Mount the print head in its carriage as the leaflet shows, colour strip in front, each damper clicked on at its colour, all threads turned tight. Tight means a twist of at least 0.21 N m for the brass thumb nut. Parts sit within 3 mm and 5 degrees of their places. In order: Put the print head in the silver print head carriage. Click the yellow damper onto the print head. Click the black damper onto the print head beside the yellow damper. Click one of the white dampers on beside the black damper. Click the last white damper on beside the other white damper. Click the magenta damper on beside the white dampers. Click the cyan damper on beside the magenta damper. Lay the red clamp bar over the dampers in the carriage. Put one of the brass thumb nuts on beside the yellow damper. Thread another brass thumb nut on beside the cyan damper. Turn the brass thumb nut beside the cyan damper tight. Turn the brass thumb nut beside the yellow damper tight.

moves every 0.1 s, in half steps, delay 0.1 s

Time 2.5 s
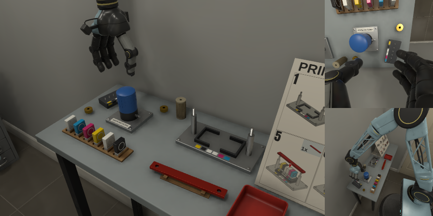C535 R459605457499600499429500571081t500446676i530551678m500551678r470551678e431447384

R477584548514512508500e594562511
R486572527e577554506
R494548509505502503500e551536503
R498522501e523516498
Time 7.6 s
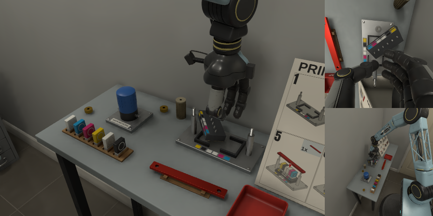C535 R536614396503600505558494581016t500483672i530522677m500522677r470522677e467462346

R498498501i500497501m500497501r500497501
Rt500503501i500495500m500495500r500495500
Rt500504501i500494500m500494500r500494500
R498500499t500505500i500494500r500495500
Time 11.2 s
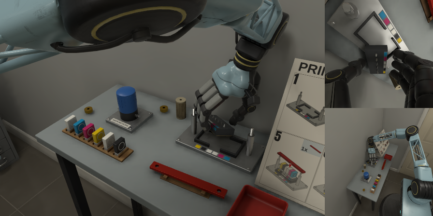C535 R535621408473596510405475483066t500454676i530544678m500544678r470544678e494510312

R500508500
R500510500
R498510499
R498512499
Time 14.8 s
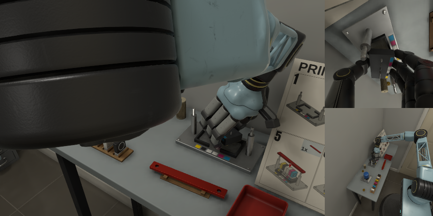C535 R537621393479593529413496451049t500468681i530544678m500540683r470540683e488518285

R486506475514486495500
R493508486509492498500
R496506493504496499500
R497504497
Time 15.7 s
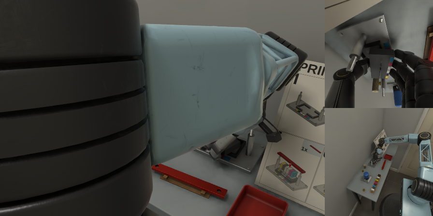C535 R535623390479592534416501445049t500468681i530544678m500540683r470540683e485522277

R500506500496498499500
R500506500
R500506500
R500504500
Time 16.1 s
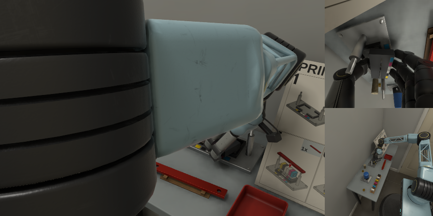C535 R535625389479592532417501444049t500468681i530544678m500540683r470540683e486522279

R499504502
R499504502
R500498500
hold
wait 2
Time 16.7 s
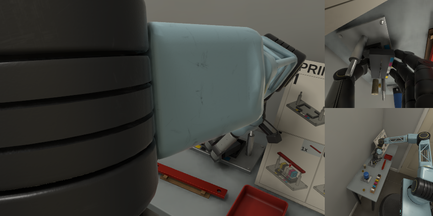C535 R535625390479592532417501444049t500468681i530544678m500540683r470540683e486522279

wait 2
R498500499m500489499
Rt500506499m500495500r500495500
Rt500499500m500499500r500501500
Ri500501500m500501500
Rt500499500
Rt500499500i500502500m500501500r500501500
Rt500498499i500503500m500501499r500501499
R497498503494500498500t500496498i500506500m500503498r500503498
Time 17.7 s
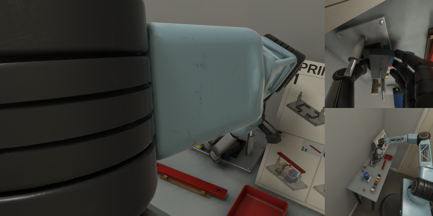C535 R535625390479592533417501444054t500466681i530545678m500543683r470543683e486522279

R497496505489500495500t500495497i500509500m500499497r500499497
R494494509482498491500t500493497i500510500m500498497r500498497
R491494510476498489500t500493497i500511500m500499497r500499497
R488492513472498488500t500492498i500511500m500503498r500503498
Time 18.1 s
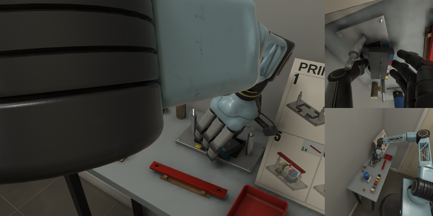C535 R534624391485597518417498444060t500458677i530558678m500541679r470542679e487513286

R490494514471500486500t500491499i500512500m500506499r500507499
R491494512473500486500t500494499i500507500m500505499r500505499
R491498510476498489500
R495500505481498493500i500499500
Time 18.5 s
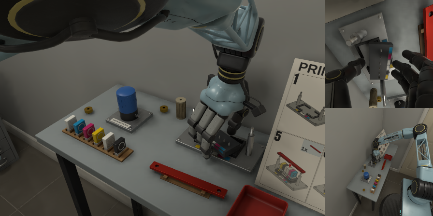C535 R532624393493600502417495444071t500452676i530567678m500547678r470547678e488501301

R497500503489500495500i500498500
Ri500497500
Ri500497500
Ri500497500r500499500
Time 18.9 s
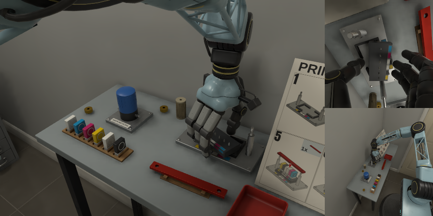C535 R532624393496600497417495444072t500451676i530563678m500547678r470547678e488499305

Ri500497500
Ri500497500
Rt500502500i500499500m500498500r500498500
R498500501499498502500t500505500i500496500m500495500r500495500
R496502501i500495500
Rt500505500m500495500r500495500
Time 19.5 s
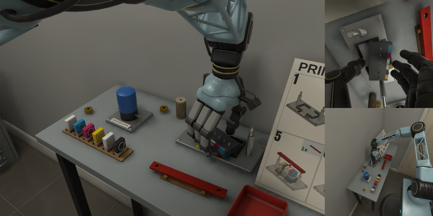C535 R531624393495600497418494443065t500455676i530558678m500543678r470543678e488499305

Rt500505500i500495500m500495500r500495500
Rt500505500i500495500m500495500r500495500
Rt500505500i500495500m500495500r500495500
Rt500505500i500495500m500495500r500495500
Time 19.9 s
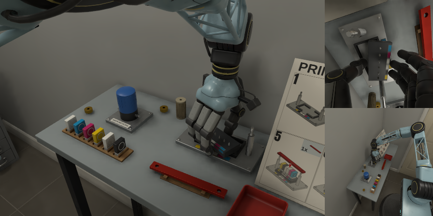C535 R531624393495600497418494443054t500460676i530552678m500537678r470537678e488499305

Rt500505500i500495500m500495500r500495500
Rt500501500i500495500m500495500r500499500
Ri500495500m500500499
Ri500495500
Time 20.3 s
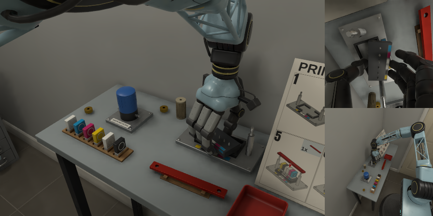C535 R531624393495600497418494443052t500461676i530547678m500536679r470536678e488499305

Ri500495500
Ri500495500
Ri500495500m500500501
Ri500495500
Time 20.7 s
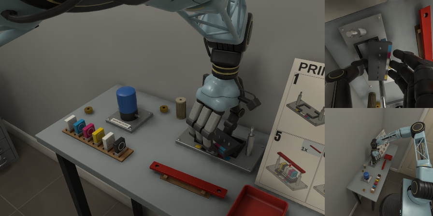C535 R531624393495600497418494443053t500461676i530542678m500537678r470536678e488499305

Ri500495500
R500500500i500495500
Ri500495500
Ri500495500
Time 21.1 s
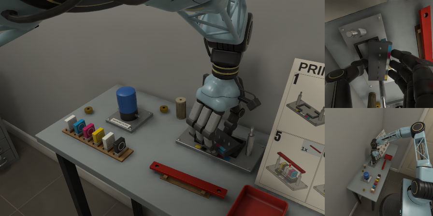C535 R531624393495600497418494443053t500461676i530536678m500537679r470536678e488499305

Rt500505499i500498499m500497499r500497499
Rt500514496i500494498m500492498r500492498
Rt500524493i500489497m500487497r500488497
R500494500t500526492i500487497m500487497r500486497
R500488500500498500500i500487497m500486497
R501486502500492500500r500486497
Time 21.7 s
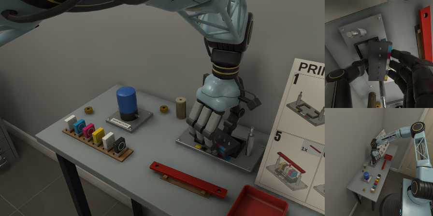C535 R532623393495600497419494442048t500464675i530535678m500535678r470535678e488499305

R505490505500482500500
R506494508500474500500
R508496508498470499500
R506498508498470499500
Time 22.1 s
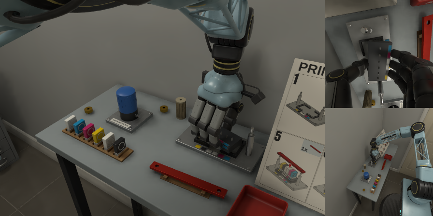C535 R533622394496600495429494429048t500464675i530535678m500535678r470535678e489500306

R506500510500474500500
R505500505500480500500
R503498503500488500500
R501498502500494500500
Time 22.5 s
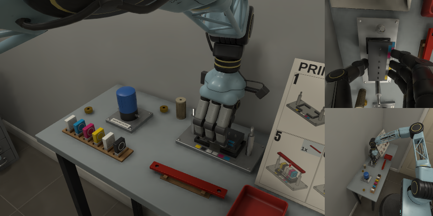C535 R534622396496600494442493419048t500464675i530535678m500535678r470535678e490502307

hold
hold
R498498499
hold
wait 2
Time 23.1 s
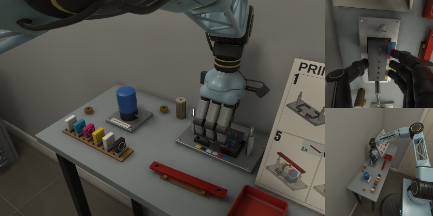C535 R534622396496600494442493419048t500464675i530535678m500535678r470535678e490502307

R500502500
R498508499502500499500
R498510501
R498510499
R500510500e505512497
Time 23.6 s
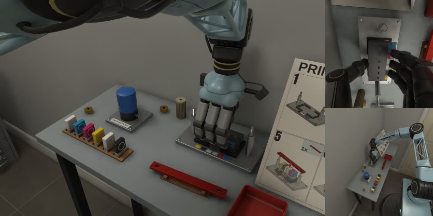C535 R534624396497600496442494419048t500464675i530535678m500535678r470535678e490503306

R500510500
R500510500
R498510501
R498508499
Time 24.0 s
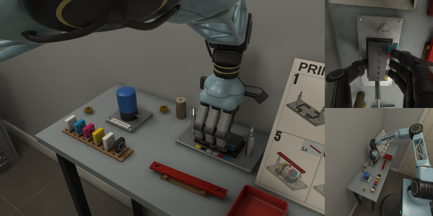C535 R534626396497600496442494419048t500464675i530535678m500535678r470535678e491505306

R500498500
R500498500
hold
hold
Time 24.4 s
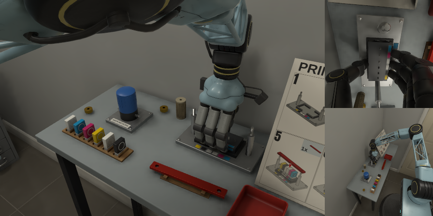C535 R534626396497600496442494419049t500463675i530535678m500535678r470535678e491505306

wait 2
Rt500524493m500487497r500487497
R500500500t500512497i500494499m500494499r500494499
Rt500499500i500500501m500500501r500500501
Ri500501500m500501500r500501500
hold
Rt500500499i500501499m500501499r500501499
Rt500499500i500502500m500501500r500501500
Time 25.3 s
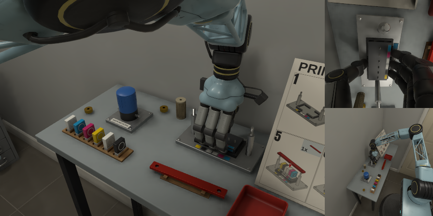C535 R534626396497600495442494419053t500461675i530537678m500537678r470537678e491505306

Rt500495500i500505500m500506500r500505500
Rt500490500i500508500m500508500r500509500
Ri500508500m500508500r500509500
Rt500494500
Rm500503500
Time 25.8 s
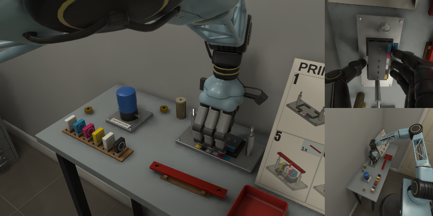C535 R534626396497600496442494419069t500453675i530545678m500545678r470545678e491505306

hold
R498496499
R498488499e500488500
R500478500e500478500
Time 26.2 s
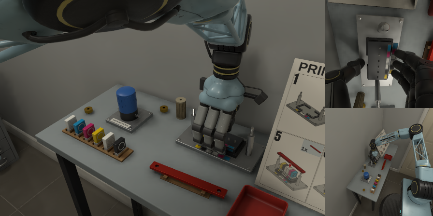C535 R533625396497600495442494419072t500452675i530546678m500546678r470546678e491503306

R500470500e501468502
R500462500e502462501
R500454500e500456500
R500448500e498452499
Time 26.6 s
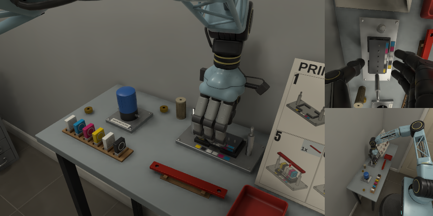C535 R534617396497600496442494419072t500452675i530546678m500546678r470546678e491495306

R500448500e498452499
R500450500e498454499
R500456500500498500500e500458500
R499458502e500458500
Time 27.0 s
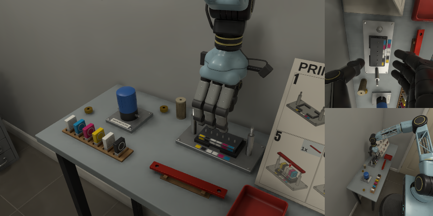C535 R534606396497600495442494419072t500452675i530546678m500546678r470546678e490485306

R499458502e500458500
R498460499e500460500
R500462500e500460500
R500458500e500460500
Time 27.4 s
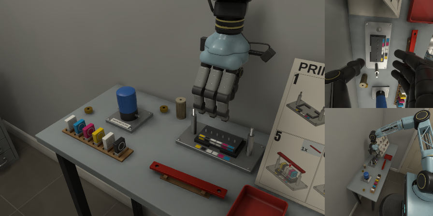C535 R534597396497600496443495418072t500452675i530546678m500546678r470546678e490476306

R500458500e500460500
R498460499e500460500
R500462500e502462501
R500458500e502458501
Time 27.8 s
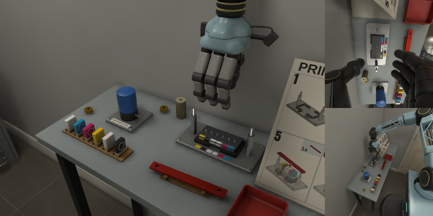C535 R534589396497600495443494418072t500452675i530546678m500546678r470546678e491468306

R500456500e500456500
R500458500e499458502
R500462500e500462500
R500460500e500462500
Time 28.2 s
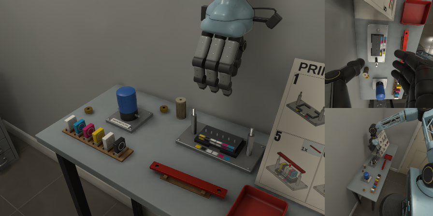C535 R534580396497600495443494418072t500452675i530546678m500546678r470546678e491459306

R498462499e500462500
R498462501e500462500
R499462502e502462501
R500456500e500456500
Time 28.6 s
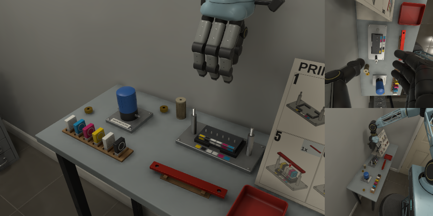C535 R534572396497600495443494418072t500452675i530546678m500546678r470546678e491450306

R500456500e500456500
R500456500e500458500
R500458500e500460500
R500462500e500460500
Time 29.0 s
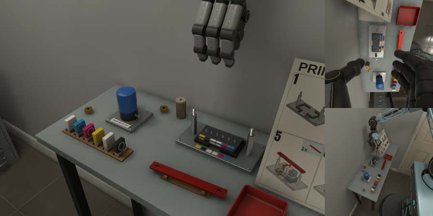C535 R534562396497600495443494418072t500452675i530546678m500546678r470546678e491441306

R498468499e502464501
R500474500e504470501
R500484500e502480501
R500492500
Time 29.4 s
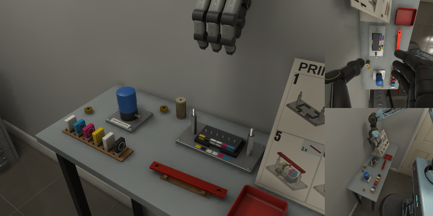C535 R534557396497600496443495418072t500452675i530546678m500546678r470546678e491435306

hold
hold
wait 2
Rt500498501i500503501m500502501r500503501
Rt500488504i500516501m500512503r500516501
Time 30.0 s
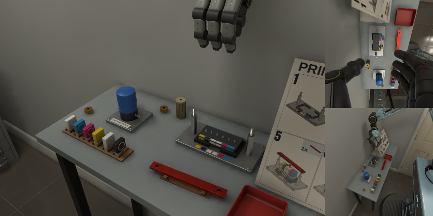C535 R534556396497600495443494418073t500451676i530547678m500547678r470547678e491435306

Rt500473504i500547497m500526503r500547497
Rt500464501i500562487m500531501r500562487
Rt500469498i500556480m500531497r500556480
Rt500482497i500530484r500531484
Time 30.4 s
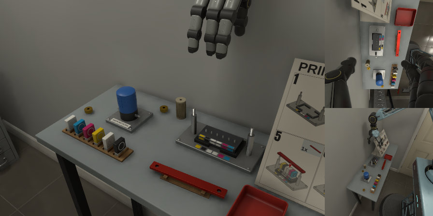C535 R534556396497600495443494418140t500417679i530609669m500580681r470609669e491435306

Rt500489497i500516488r500516488
hold
Rt500497498
R492504500t500503500m500498500
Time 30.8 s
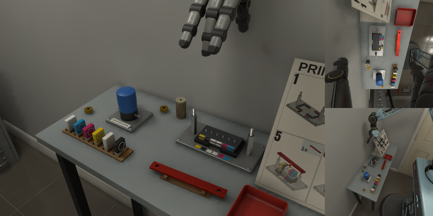C535 R534556396497600495443494418152t500408676i530625657m500590678r470625657e491435306

R477514502501500498500t500507500m500494500
R462524504504500493500t500509500m500491500
R447534504508500488500t500510499m500490499
R433540503510500480500t500509499m500490499e487478486
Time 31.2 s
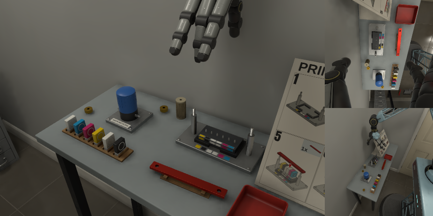C535 R525563396504600499442501418136t500419676i530625657m500578678r470625657e490433305

R424546504514500473500t500508499m500490499e484470491
R424546506516500471500t500507500m500490500e484458506
R430540506516498478500t500507500m500490500
R437536504513498481500t500507500m500489500
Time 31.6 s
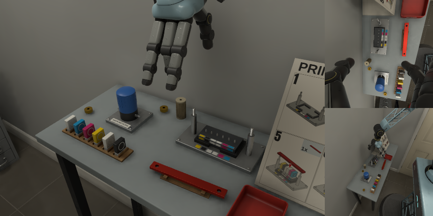C535 R511571398521597509444519419117t500426676i530625657m500567678r470625657e487427305

R437540502511500482500t500507499m500489500
R432544505511500482500t500508499m500489500e523568477
R428544507510500486500t500508499m500489500e525572490
R426546507508500492500t500508500m500488500e526568505
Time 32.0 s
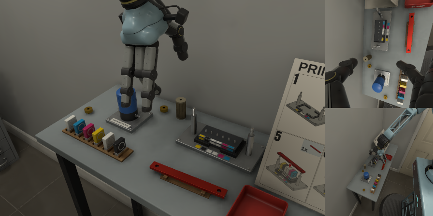C535 R495581399533593517448533421092t500436675i530625657m500552678r470625657e491438302

R426548507504498499500t500509500m500488500e525568509
R425550509501498504500t500510500m500490500e524572511
R426550507499500510500t500510500m500495500e522568512
R426550507498500514500t500509500m500497500
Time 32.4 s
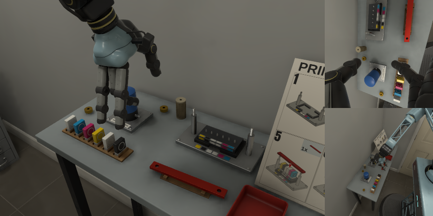C535 R481591400530594519447533422073t500445676i530625657m500541678r470625657e496453305

R428550507500498516500t500510500m500498500
R428550505500498515500t500511500
R426550505503498513500t500505500i500498501m500490499r500499501
R426552507503498511500t500501500i500499500m500499500r500499500
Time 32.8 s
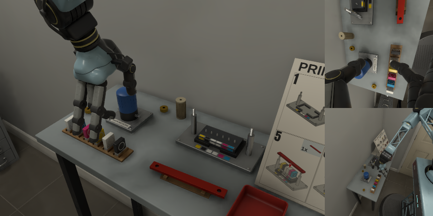C535 R465602401520596520445527421059t500456676i530624657m500538678r470625657e500467308

R432550506502498509500t500502500i500501499
R438548506t500503500
R451542503501500502500r500501499e502574509
R464534503501500502500e500558500
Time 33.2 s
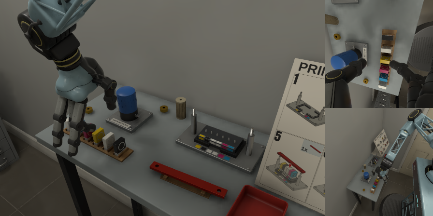C535 R451612402516597521445526421058t500457676i530625656m500539678r470624657e501483311

R479522501m500501500
R491510502
hold
hold
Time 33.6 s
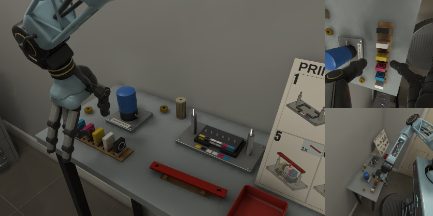C535 R449615403515597521444526421058t500458676i530625656m500539678r470624657e501488311

hold
hold
R501522502t500503500m500497500
R501544502500498500500t500505500m500495500
R502544501
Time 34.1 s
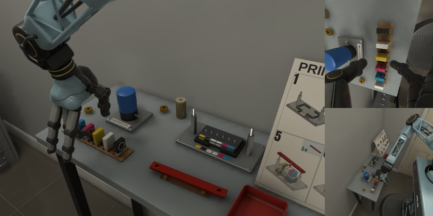C535 R449618403515597521445526421056t500459676i530625656m500538678r470624657e501491312

R500530500t500505500m500495500
R498516499t500505500m500495500
Rt500505500m500495500
Rt500505500m500495500
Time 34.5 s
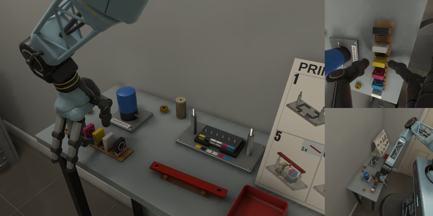C535 R449624403515597521445526420044t500465676i530625656m500532678r470624657e501495312

Rt500505500m500495500
Rt500505500m500496500
Rt500505500m500496500
Rt500501500m500499500
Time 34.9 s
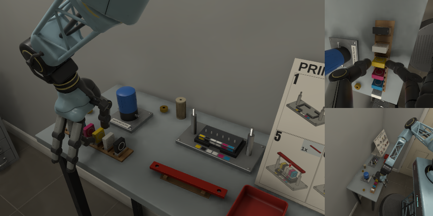C535 R449624403515597521445526420034t500470676i530625656m500527678r470624657e501495312

Rt500509497i500496504m500485495r500498502
Rt500518494i500493506m500472489r500495504
Rt500524490i500493506m500463483r500493506
Rt500523491i500492506m500465484r500492506
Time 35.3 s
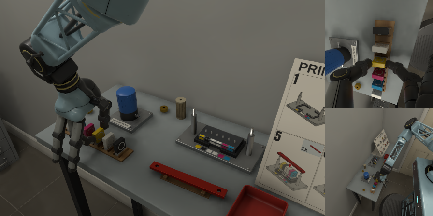C535 R449624403515597521445526420029t500473675i530619662m500525677r470620660e501495312

Rt500523491i500492506m500463483r500492506
R500496500t500522492i500492506r500492506
R502472501i500492505r500492505
R507444498i500492505r500492505
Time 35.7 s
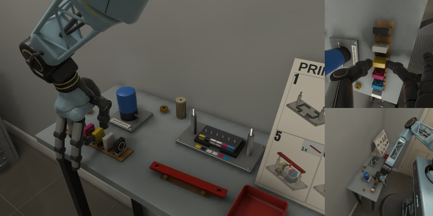C535 R449622403515597521445526420029t500473675i530610668m500525677r470610667e501493312

R536428489499500496500i500492505r500492505e500420477
R569424481498500491500i500492505r500492504
R594436474499502487500i500493504r500492504
R609452471498504483500i500496502r500493504
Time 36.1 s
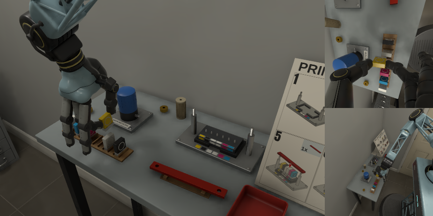C535 R462607399520596521446529421029t500473675i530601674m500525677r470600673e500473306

R618464478497504481500e486432475
R622472487496504482500i500498500r500496502e489442489
R625478497497502489500e490442499
R626484503499500498500i500497501e490440506
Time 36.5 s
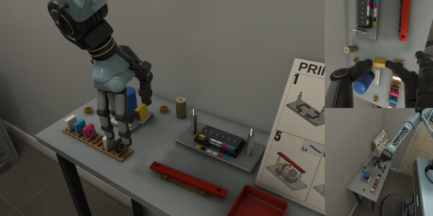C535 R489600396532593518448533421029t500473675i530597675m500525678r470595676e497458303

R622494508500500508500e493440519
R619502511502500517500e496444538
R604514516501500519500e502460546
R583524514502498517500e507484550
